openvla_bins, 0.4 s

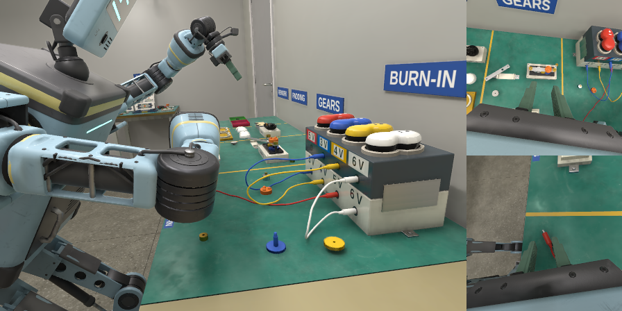R -135 58 873, -13 66 74, 94 -15 31, 31. L 18 -292 1025, 60 78 20, -7 29 -95, 31. Base. Camera 333, -8 -95 -29

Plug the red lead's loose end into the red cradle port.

129 129 134 126 116 122 57 128 128 128 128 128 128 71 128 128 128
